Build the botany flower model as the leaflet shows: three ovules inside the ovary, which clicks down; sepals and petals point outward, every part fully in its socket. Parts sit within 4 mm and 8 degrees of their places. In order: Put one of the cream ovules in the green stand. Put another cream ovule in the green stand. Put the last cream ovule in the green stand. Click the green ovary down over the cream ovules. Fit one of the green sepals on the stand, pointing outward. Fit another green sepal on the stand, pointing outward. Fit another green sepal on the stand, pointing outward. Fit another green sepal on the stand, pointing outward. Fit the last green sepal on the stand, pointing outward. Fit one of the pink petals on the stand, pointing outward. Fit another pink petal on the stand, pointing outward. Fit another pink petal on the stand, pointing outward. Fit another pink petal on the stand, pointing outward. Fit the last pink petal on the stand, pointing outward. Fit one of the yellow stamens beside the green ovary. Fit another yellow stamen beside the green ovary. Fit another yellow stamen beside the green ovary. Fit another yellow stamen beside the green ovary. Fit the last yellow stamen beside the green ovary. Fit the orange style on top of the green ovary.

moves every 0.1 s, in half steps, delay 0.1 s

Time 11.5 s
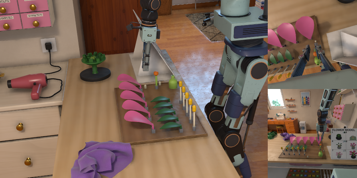C525 R505655639488599500493500600022e557512662

R500552500499510502500
R499536502
R500522500
R500514500500500500500
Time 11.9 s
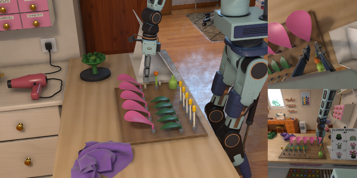C525 R505668639487599500500500600022e552520656

R500508500
R500506500
R500504500
R500504500
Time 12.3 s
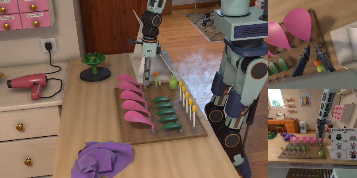C525 R505670639487599500500500600022e551522656

hold
hold
hold
R499482502500510500500
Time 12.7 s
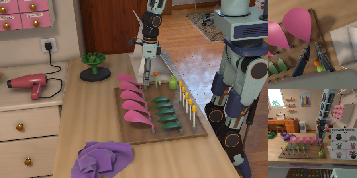C525 R505670639487599500500500600022e551522655

R498466504500522500500
R498462505499542502500
R499468508499562502500
R497474507502576501500
